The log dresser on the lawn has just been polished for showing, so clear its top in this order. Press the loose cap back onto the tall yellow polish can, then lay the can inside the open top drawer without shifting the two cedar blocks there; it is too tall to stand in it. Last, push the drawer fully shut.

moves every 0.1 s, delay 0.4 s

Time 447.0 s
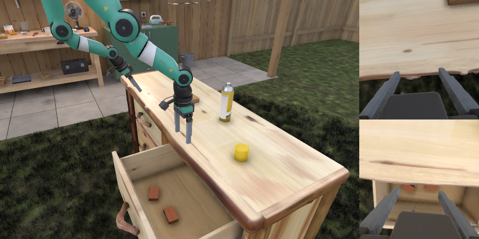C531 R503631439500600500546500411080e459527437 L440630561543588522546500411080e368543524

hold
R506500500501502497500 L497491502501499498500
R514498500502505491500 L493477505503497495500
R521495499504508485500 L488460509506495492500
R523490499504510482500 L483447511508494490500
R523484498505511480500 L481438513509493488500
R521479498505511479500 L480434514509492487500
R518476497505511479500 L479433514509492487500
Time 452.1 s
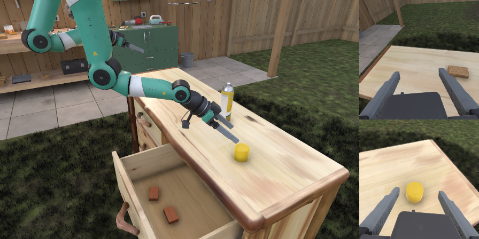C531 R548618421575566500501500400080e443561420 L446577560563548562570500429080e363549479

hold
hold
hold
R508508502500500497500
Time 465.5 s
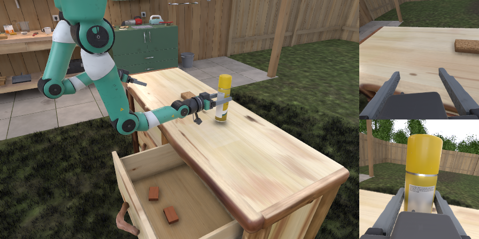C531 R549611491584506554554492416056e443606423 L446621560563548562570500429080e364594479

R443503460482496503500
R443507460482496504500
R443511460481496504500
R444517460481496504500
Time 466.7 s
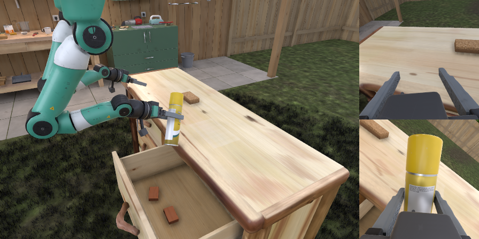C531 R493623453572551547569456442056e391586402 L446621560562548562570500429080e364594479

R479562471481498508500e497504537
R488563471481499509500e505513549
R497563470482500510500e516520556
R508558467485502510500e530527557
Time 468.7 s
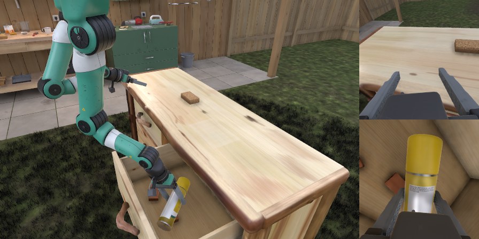C531 R497689407539592500585464462056e423604426 L446621560563548562570500429080e364594479

R535527465497511509500
R534530467497511510500
R530530472497510510500
R522526480498508508500
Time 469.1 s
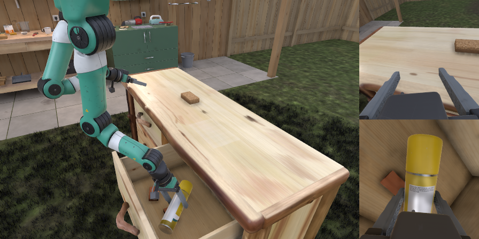C531 R502693402535594497585467459056e431606423 L446621560563548561570500429080e364594479

R514522487498505505500
R506518493499503503500
R502515497499501501514
hold
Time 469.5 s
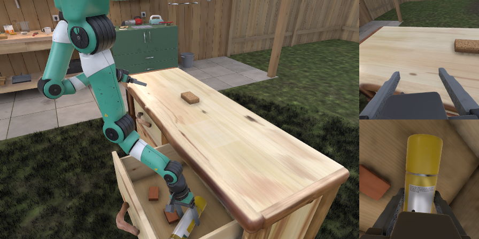C531 R512704392524597491582474450056e454604414 L446621560563548561570500428080e364594479

R500505500
hold
R499501500
hold
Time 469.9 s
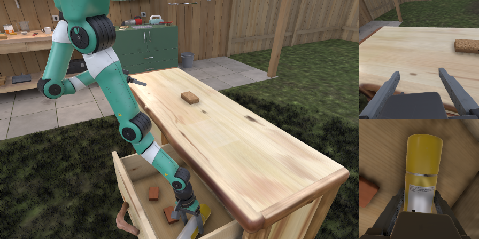C531 R514709390522597489582476448063e465601410 L446621560563548561570500429080e364594479

R499501500500500500500
hold
hold
hold
R498492501
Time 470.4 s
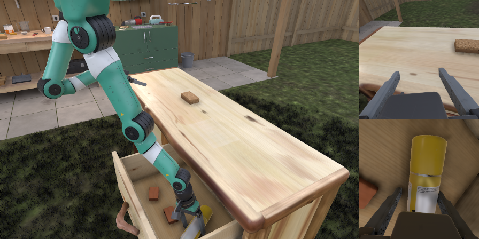C531 R514709390522597489582476448070e466600410 L446621560563548562570500429080e364594479

R496483502
R493475504
R487469512502502495500
R482464522504505490500
R474461533507507486500
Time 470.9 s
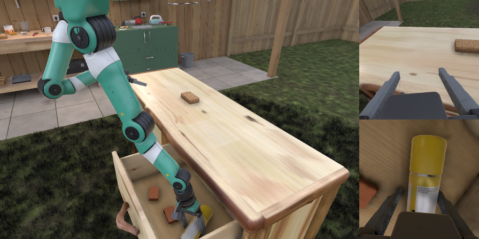C531 R514708390521597489582476448070e462602411 L446621560563548562570500429080e364594479

R468461541508508483500
R465461545509508482500
R462463547510508482497
R460464547511508482500
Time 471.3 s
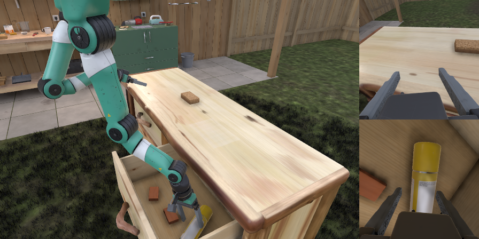C531 R510698395527596491579472445070e441606419 L446621560562548562570500429080e364594479

R458465546513508481500
R456466542515506481490
R454466537516505481481
R458472526514505484500e448465483
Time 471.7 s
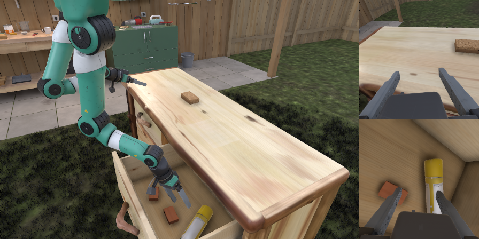C531 R498685409544589496567464435070e415602426 L445621560562548562570500429080e364594479

R468478517511504488500e463472458
R477482510510502490500e477479451
R483485508509500492500e485484459
R484486508509499493500e488485475
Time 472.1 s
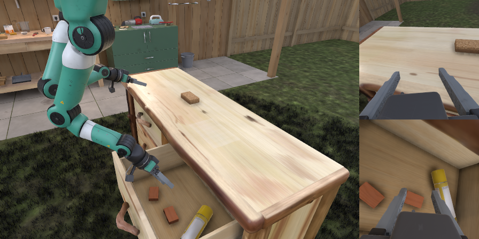C531 R484675422562578505554462425048e393591425 L446621560562548562570500429080e364594479

R481486506509500493490
R473482503512500490500
R464478499515500488479
R456475494518499487500
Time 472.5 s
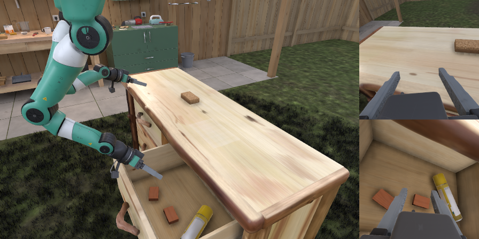C531 R476669426570570511548465419048e386584411 L446621560563548561570500429080e364594479

R452476490520498487487
R446480486521498488500
R442488483521498492486
R438500481518498498500
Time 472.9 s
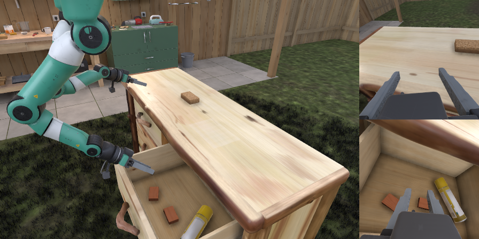C531 R467663427578560520544471415027e382577403 L446621560563548561570500429080e364594479

R442516482514497505500
R454537488508498513500
R469555496504498519500
R484566502500499522500
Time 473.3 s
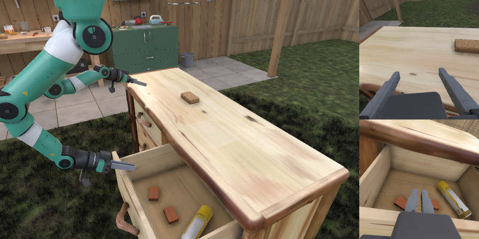C531 R449657422583544534544486411000e381572393 L446621560563548561570500429080e364594479

R493568506498499521500
R497559506497499519500
R499548505497499515500
R500533503497500511500
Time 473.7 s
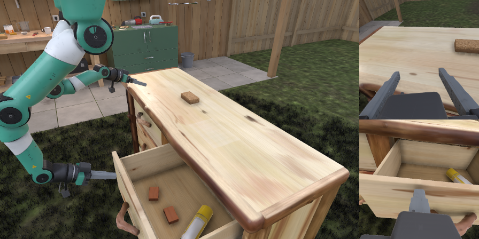C531 R434669419576551541546502411000e387578393 L445621560562548562570500429080e364594479

R500521502498500507500
hold
hold
hold
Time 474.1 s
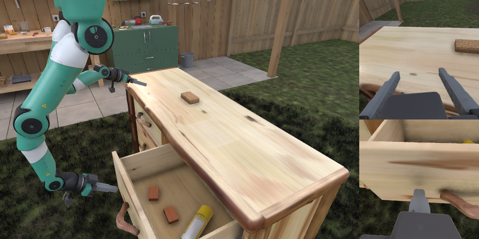C531 R433688421564566540546509412000e394587396 L446621560563548562570500429080e364594479

hold
R506500503
R512499506501500499500
R516499508501500498500
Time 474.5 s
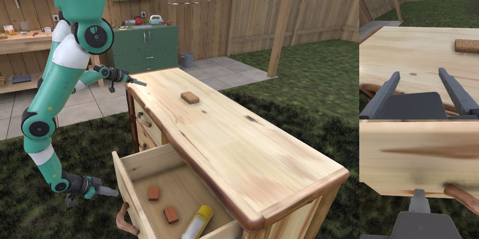C531 R433691421561569539546510412000e395588397 L446621560563548562570500429080e364594479

R515499508
R514500508501500498500
R514500508
R519500510501500498500
R527499514502500497500
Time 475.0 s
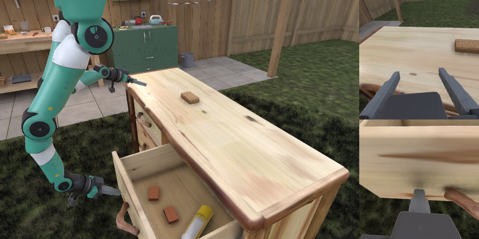C531 R437691423561568540546510412000e396588397 L446621560563548562570500429080e364594479

R538499520502500495500
R544498524503501495500
R550498527503501495500
R554498528503501495500
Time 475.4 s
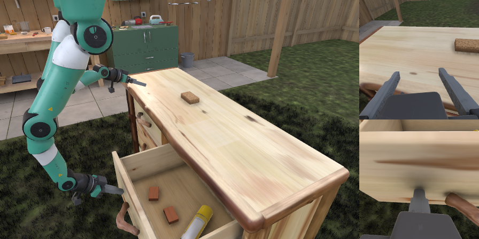C531 R439692424561568540546510412000e397589397 L445621560562548561570500429080e363594479

R558498530503500494500
R560498532503500494500
R561498533
R561498532502500495500
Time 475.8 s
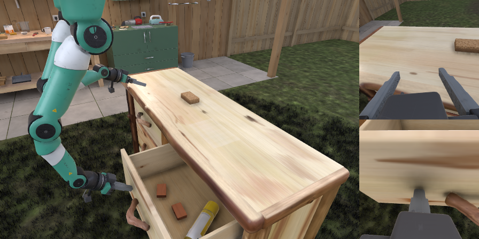C531 R450692430564565540546510412000e401592399 L445621560562548561570500429080e364594479

R560498532
R560497532502501496500
R560497532
R560497532501501497500
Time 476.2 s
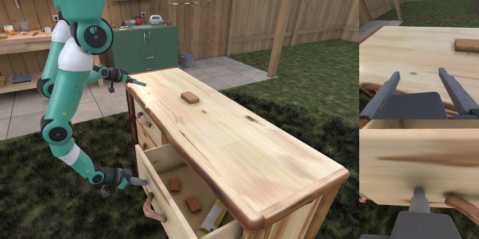C531 R467692438567562542546510412000e408597403 L445621560562548561570500429080e364594479

R560497531
R558497530
R553497528
R546497524
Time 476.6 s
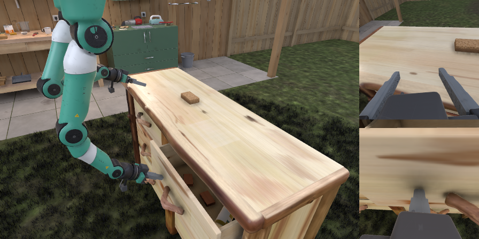C531 R483692447568560542546509412000e418602408 L445621560562548561570500429080e364594479

R538497520
R530497516
R525498513
R521497511500501499500
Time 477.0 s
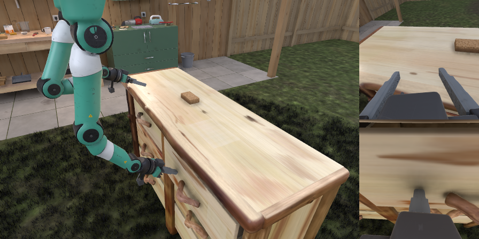C531 R499692455569559542546509411000e428605414 L445621560562548561570500429080e364594479

R516498508
hold
R512496507501500498500
hold
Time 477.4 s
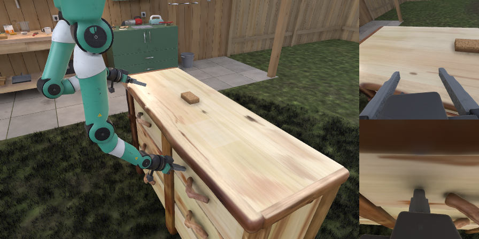C531 R507692459569559542546509411000e434606417 L445621560562548561570500429080e364594479

hold
hold
R499496499
R486496492502500497540
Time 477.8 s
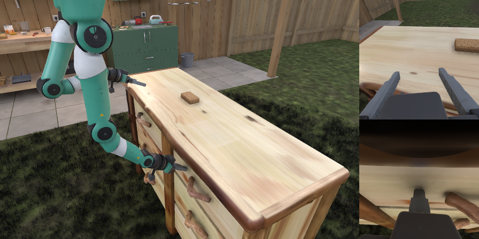C531 R507692459569560540545508411000e434606417 L445621560562548561570500429080e364594479

R470497484502500498540
R455500476501499500540
R451500474500499500540
R455500476500499500540
R465500482500500500540
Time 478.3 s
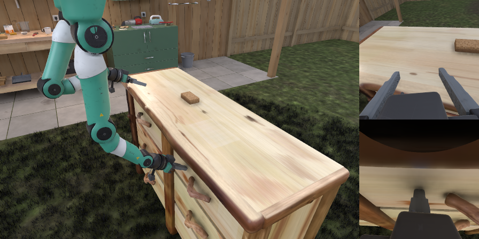C531 R506691459570558541545509411000e430605415 L446621561563548562570500429080e364594479

R474500487500500500531
R486500493
hold
R498500499
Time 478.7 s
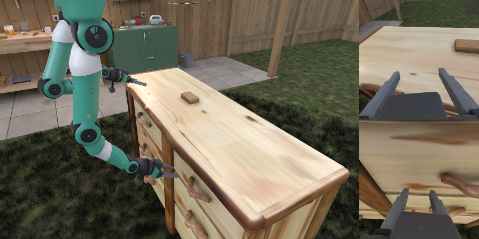C531 R490691451570558542546509412056e419602409 L446621560563548562570500429080e364594479

hold
hold
hold
hold
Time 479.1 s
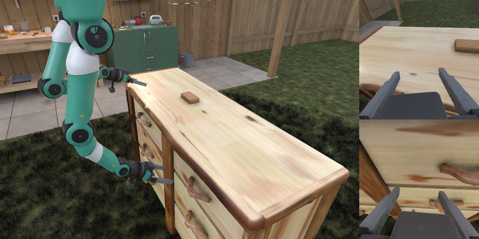C531 R486691448570558542546509412080e417602408 L446621560563548562570500429080e364594479

hold
hold
hold
hold
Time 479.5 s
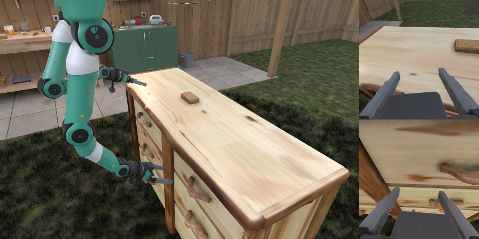C531 R485691448570558542546509412080e417602407 L446621560563548562570500429080e364594479

hold
hold
hold
hold
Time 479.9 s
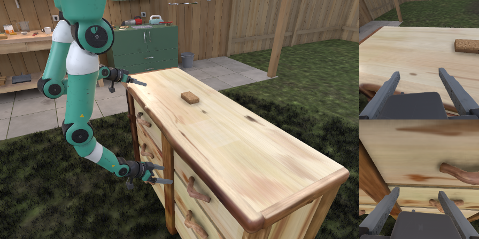C531 R485691448570558542546509412080e417602407 L446621560563548562570500429080e364594479

done
